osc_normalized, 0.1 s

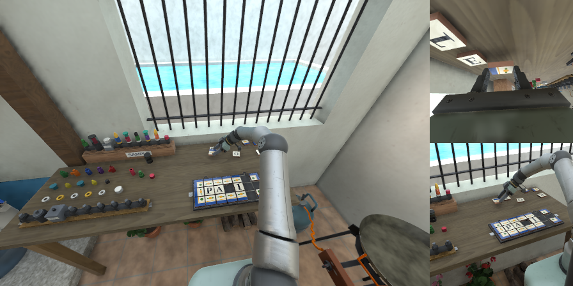R 736 33 53, 17 67 -72, -97 24 -1, 49. Camera 18 138 704, 77 -11 -63, -14 -99 0

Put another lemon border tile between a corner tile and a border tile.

[-0.150, -0.112, 0.007, -0.001, -0.006, 0.037, 0.31]
